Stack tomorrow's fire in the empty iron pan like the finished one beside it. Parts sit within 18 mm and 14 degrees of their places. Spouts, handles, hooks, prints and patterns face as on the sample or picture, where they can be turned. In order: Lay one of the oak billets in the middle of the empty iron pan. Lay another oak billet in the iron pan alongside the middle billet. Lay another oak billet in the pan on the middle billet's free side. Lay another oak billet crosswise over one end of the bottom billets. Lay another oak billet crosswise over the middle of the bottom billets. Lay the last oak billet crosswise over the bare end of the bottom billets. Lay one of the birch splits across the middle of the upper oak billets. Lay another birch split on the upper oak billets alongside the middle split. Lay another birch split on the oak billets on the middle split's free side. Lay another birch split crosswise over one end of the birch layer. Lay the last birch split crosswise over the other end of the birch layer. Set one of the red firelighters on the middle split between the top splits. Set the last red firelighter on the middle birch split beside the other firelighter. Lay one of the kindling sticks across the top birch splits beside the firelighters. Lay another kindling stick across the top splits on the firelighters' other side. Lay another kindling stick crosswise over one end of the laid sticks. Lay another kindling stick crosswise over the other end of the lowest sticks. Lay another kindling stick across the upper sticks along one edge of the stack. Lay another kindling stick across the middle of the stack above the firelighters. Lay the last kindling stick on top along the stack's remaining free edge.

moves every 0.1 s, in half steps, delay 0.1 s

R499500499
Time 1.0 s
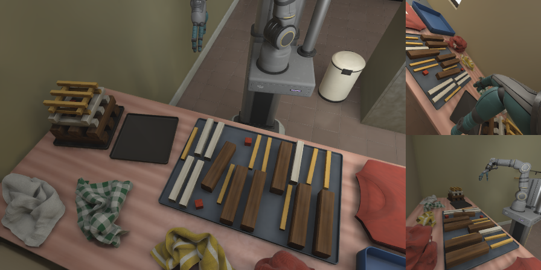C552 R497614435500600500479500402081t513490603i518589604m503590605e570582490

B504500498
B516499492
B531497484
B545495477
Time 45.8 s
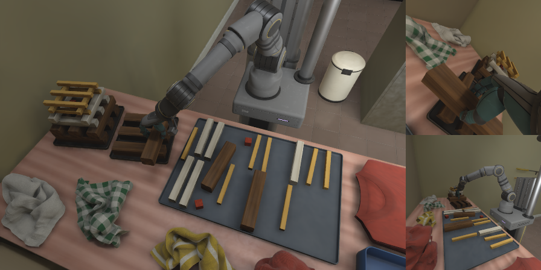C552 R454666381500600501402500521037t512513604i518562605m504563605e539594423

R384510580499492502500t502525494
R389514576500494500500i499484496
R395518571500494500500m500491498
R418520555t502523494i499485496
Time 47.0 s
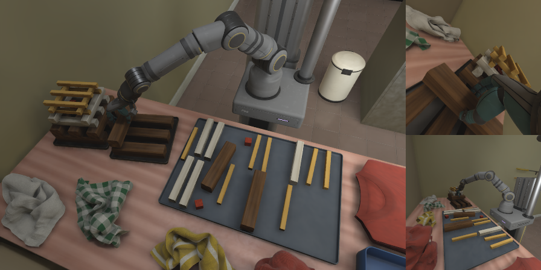C552 R422672403500600500401500515037t513513605i518562605m503563605e519604428

Rt501522495i499486497m500493498
Rt502524494i499485497m500492498
R503498500
hold
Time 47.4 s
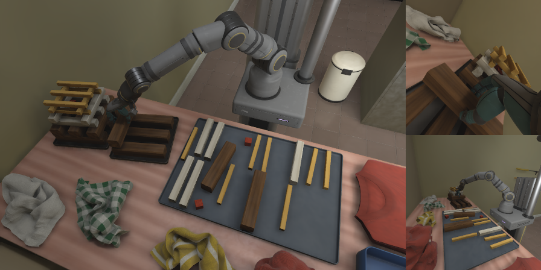C552 R422672403500600500401500515037t512514605i517563605m503563605e519603427

hold
Rt501522495m501492498
Rt501521495i500486497
hold
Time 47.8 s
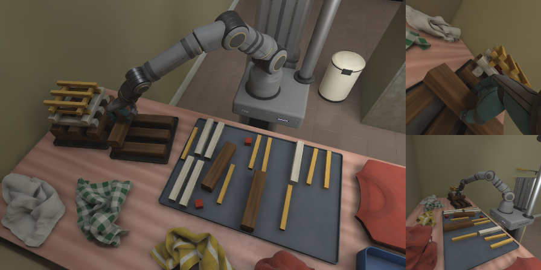C552 R422672403500600500401500515037t512514604i517563605m503563605e519603427

R501498498t501519496i500487497m500493498
R500506497500502500500
R500514497500504500500
R500520497i499488497
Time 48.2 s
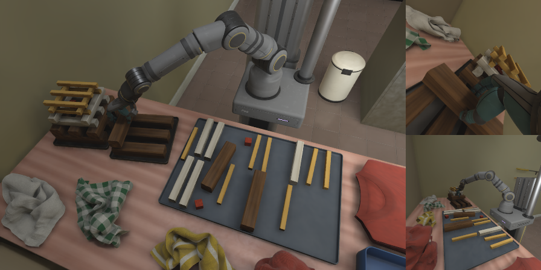C552 R422672402500600500401500515037t512514604i518563605m504563605e519603427

R501522498t501514498i500491499m500495499
R500516500500502500500t500505500i500497500m500498500
R500506500t500499500i500501500m500501500
Rm500502500
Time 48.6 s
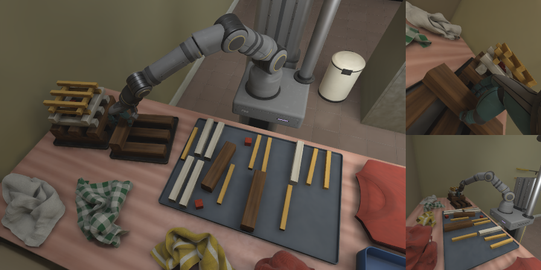C552 R422676402500600500401500517038t512513605i518563606m503563605e519605426

Rt500499500i500502500m500502500
Rt500498500i500503500m500503500
Rt500495500i500506500m500505500
Ri500507500m500506500
Ri500505500
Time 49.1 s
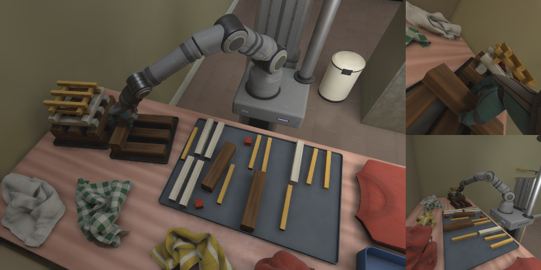C552 R422676402500600500401500517045t512510605i518567606m503567606e519605426

hold
R500490500t501500500
R500478500
R509452494
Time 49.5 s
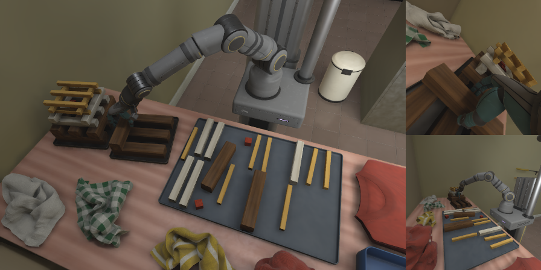C552 R422676402500600500401500517053t512507605i518572606m503572606e519605426

R521428489e522472514
R549424469500502500500e541460509
R578440451500504500500
R603464435500504500500
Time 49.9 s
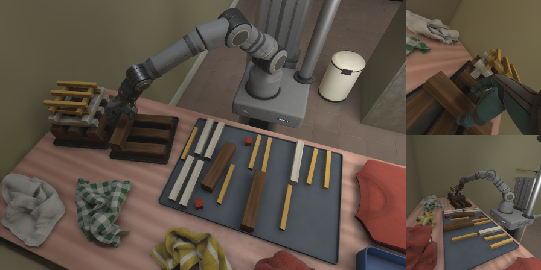C552 R426666400500600500402500517052t513507605i518572606m503572606e522601428

R615484429501506498500
R619496427501506498500
R620506425501506498500
R619510427500506500500
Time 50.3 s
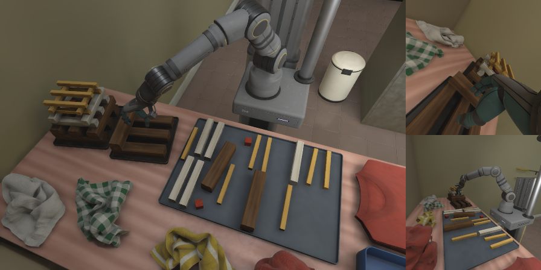C552 R444662389500600500402500520052t513507605i518572606m503572606e534594426

R619512427500506500500
R617512428500506500500
R619514427501506498500
R619514427
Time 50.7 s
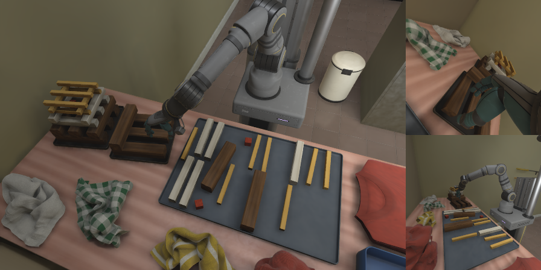C552 R464663377499600500403499524052t513507605i518572606m503572606e544591424

R617516426501504498500
R617516426500506500500
R616516427500506500500
R619516427500506500500
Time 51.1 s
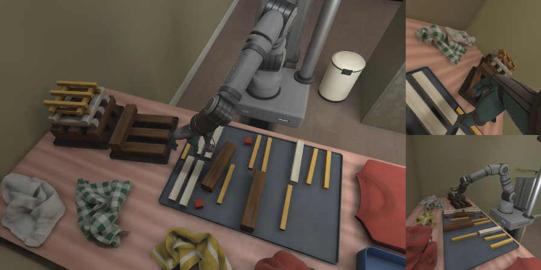C552 R484666364500600500404500527052t513507605i518572606m503572606e551591421

R617516428501506498500
R617518428
R617518428500504497500
R617518428498506499500
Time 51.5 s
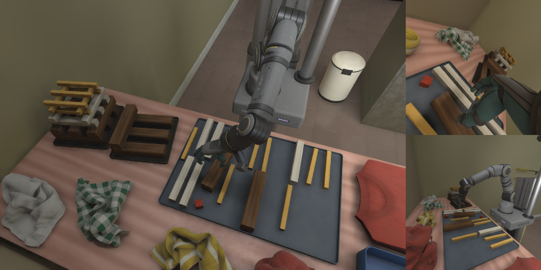C552 R504669352499600500405499530052t513507605i518572606m503572606e557595415

R617520428498506499500
R609522432500506500500
R599522440
R574522453500504500500
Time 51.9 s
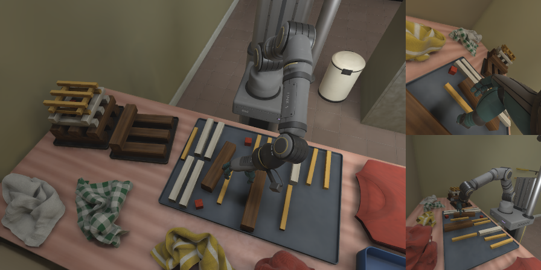C552 R524672339500600500406500533052t513507605i518572606m503572606e562602407

R550522468
R525516484
R510508493
hold
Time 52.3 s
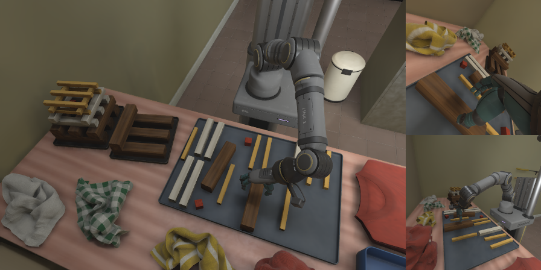C552 R535676333499600500406499535052t513507605i518572606m503572606e566608402

hold
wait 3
R496500502
hold
hold
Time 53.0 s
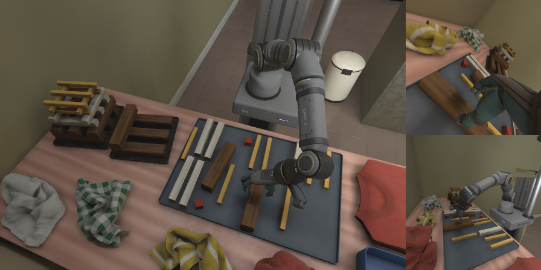C552 R535676332500600500406500535052t513507605i518572606m503572606e566609401

hold
R497508498
R495522494
R496540492e491520486
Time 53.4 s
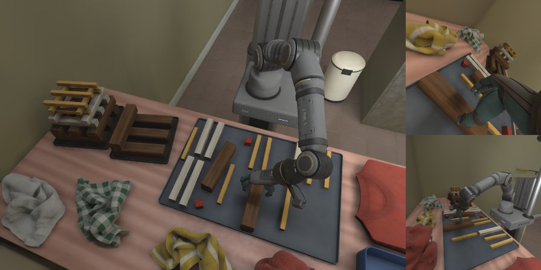C552 R535677332500600500406500535052t513507605i518572606m503572606e566609401

R498550496
R498546499
R499534502t500502500i500498500m500497500
R499520502t500508500i500493500m500491500
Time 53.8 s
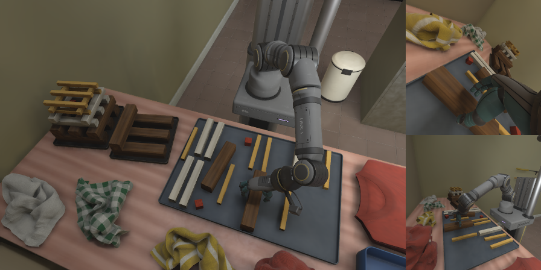C552 R535685331499600500406499535052t513507605i518572606m503572606e565612399

R499510502t500501500i500499500m500498500
Rt500511499i500494499m500497499
Rt501523495i500486497m500493498
Rt503536488i499476494m500487496
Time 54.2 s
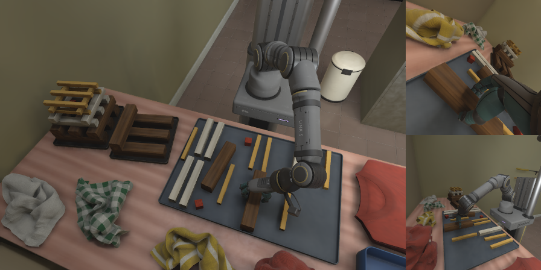C552 R535687332500600500406500535040t513514604i518566605m503567605e565613399

Rt503535486i499476493m500486496
Rt504536486i499474493m500484496
Rm501484496
Rt503533487i500476493m501485496
Rt502530490i500480495m501488497
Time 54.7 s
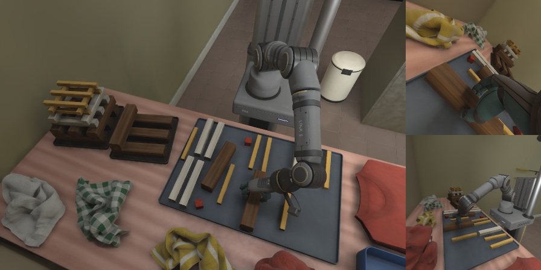C552 R535687332500600500406500535036t513516604i517564605m503565605e565613399

R498492499t501522494i500485497m500491498
R497482500t501519495i500487498m500492498
R491462506t501516496i500489498m500493498
R479438514t500515497i500490499m501493499
R456424532500498500500
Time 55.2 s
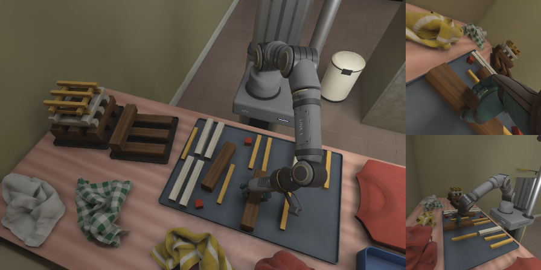C552 R534684332500600500406500535037t513515604i517565605m503565605e565612399

R427428553500496500500t501520495i500487497m500492498
R403444572500494500500t502523494i500486497m500491498
R388462581500492500500t502526493i500484496m500489497
R383474584500492500500t502528492i500483496
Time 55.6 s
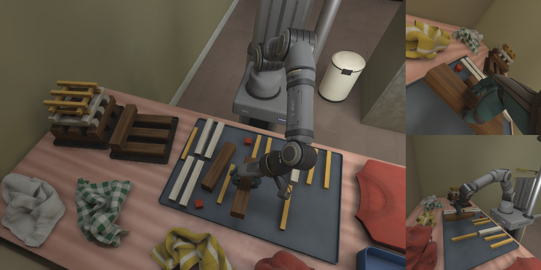C552 R524673339500600500406500533037t513515604i518564605m503564605e562602407

R382482586500492500500
R382484586500494500500t502527492
R382488586502494501500t502526493i499485496
R382490586502494501500t502524494i499485497m500490498
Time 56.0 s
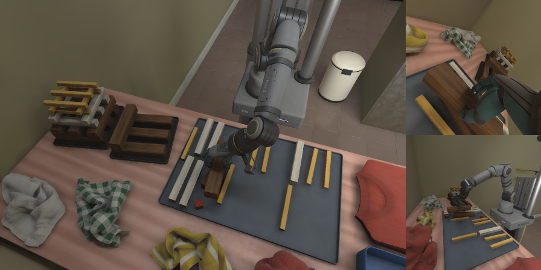C552 R504670353500600499404500528036t513515604i518563605m503564605e556593417

R382492586500492500500t502523494i499486497
R382492586500492500500t502522495i499487498m500491498
R382494586500492500500t502521496i499488498
R382494586500494500500t501519496i500489498m501492498
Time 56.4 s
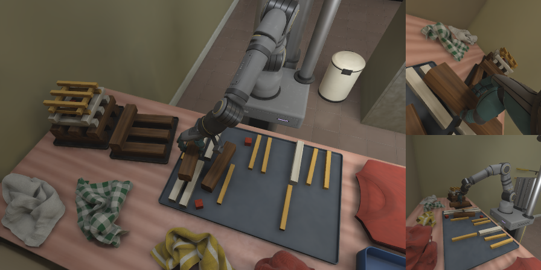C552 R484668368500600500403500524037t513515604i518564605m503564606e551590423

R382496586500494500500t501518496
R383496584500492500500t501517496i500490498m501493498
R383498584502492501500
R384502583502492501500t501520496i499488498m500492498
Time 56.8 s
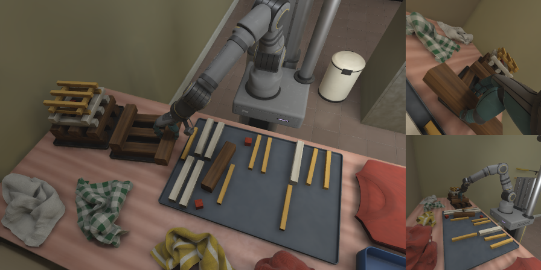C552 R464668382501600500402501520037t513514605i518564605m504564606e545590427

R387506582500494503500t501524494i499486497m500491497
R401512570499494502500t502526493i500485497m500490497
R426520554
R455520533
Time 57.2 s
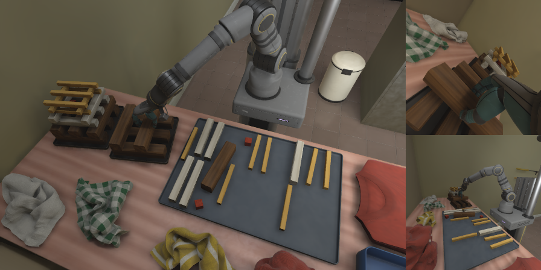C552 R445669396500600500401500516037t513515604i517564605m504564606e536592428

R478514516t502524494
hold
Rt501522494i499487497m500491497
Rt501521495i499488497
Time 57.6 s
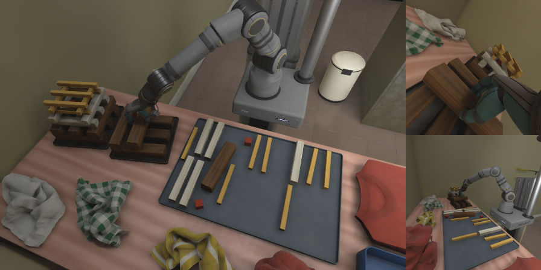C552 R439672400500600500401500515037t513515605i518563605m504564606e532594428

Rt501520496i499489498m500492498
hold
Rt501521495i500488498
R501498498
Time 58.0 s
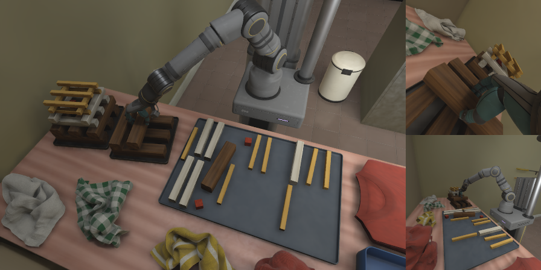C552 R439672400500600500401500515037t513514605i518564605m503564606e532594428

R504498498
hold
Rt501522495
hold
hold
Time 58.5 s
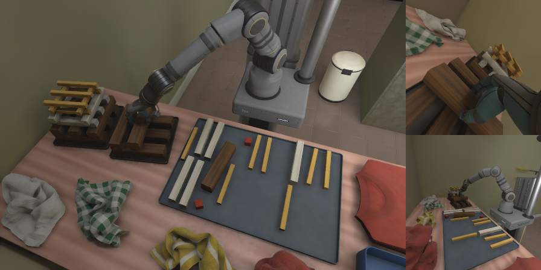C552 R440672400500600500401500515037t513515605i518564605m503564606e532594428

R497508500500498500500
R497516500
R499522502
R500522500t501516497i499490498m500493498
Rt500505499i500497499m500498499
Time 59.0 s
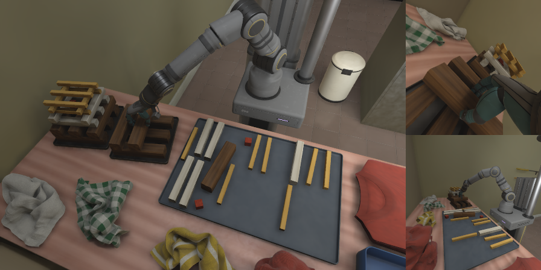C552 R440675400500600500401500514037t513515605i518564605m503564606e531595427

Rt500499500i500501500m500501500
Rt500499500i500502500m500502500
Rt500499500i500502500m500502500
Rt500498500i500502500m500502500
Rt500494500i500505500m500505500
Rt500496500i500504500m500504500
